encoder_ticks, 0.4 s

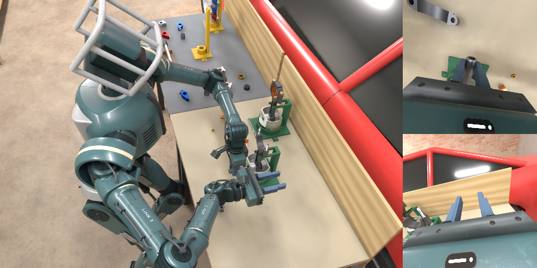R joints 90 50 -119 124 -31 -60 -63, 539 -124 256, 94 34 0, 34 -94 0, 36. L joints 60 23 -76 103 -116 93 -86, 407 32 71, 2 -8 -100, -33 94 -8, 23. Torso joints 396. Base. Camera 344 -733 1170, -5 65 -76, 100 9 0
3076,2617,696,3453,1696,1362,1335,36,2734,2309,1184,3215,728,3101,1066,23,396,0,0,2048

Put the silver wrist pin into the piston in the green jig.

3076,2617,696,3453,1696,1362,1335,36,2740,2311,1187,3189,732,3092,1039,0,396,0,0,2048
